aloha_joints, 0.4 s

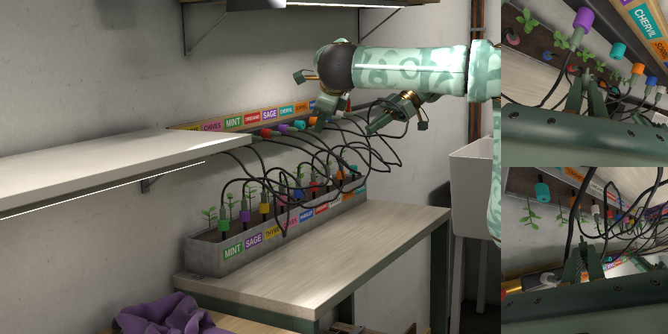R joints 83 70 -91 90 -53 39 -73, 567 -310 1095, 54 67 -51, -78 62 -2, 12. L joints 97 13 -90 82 -130 73 -108, 587 -42 1138, 48 -33 -81, 18 -87 46, 12. Torso joints 407. Base. Camera -202 1384 1362, 57 -80 -20, -82 -57 -4
[1.693, 0.233, -1.579, 1.438, -2.266, 1.271, -1.889, 0.11, 1.445, 1.214, -1.585, 1.578, -0.934, 0.675, -1.275, 0.11, 0.407, 0.000, 0.000, 0.000]

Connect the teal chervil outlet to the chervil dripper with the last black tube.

[1.606, 0.242, -1.536, 1.344, -2.169, 1.096, -2.114, 0.00, 1.206, 1.060, -1.452, 1.337, -0.732, 0.662, -1.574, 0.00, 0.407, 0.000, 0.000, 0.000]
